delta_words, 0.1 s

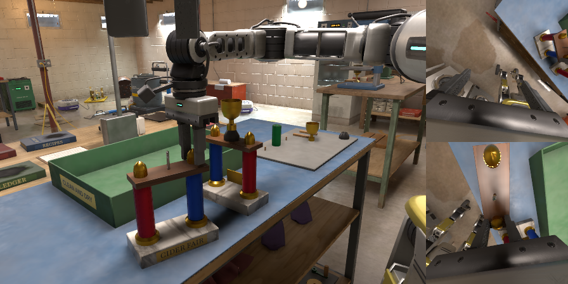R -46 213 589, 0 100 0, -65 0 76, 33. L -34 -17 238, 0 100 0, 19 0 98, 110. Base. Camera 1245, -1 30 95, 100 3 0

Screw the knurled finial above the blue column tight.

L right 0 B500500500
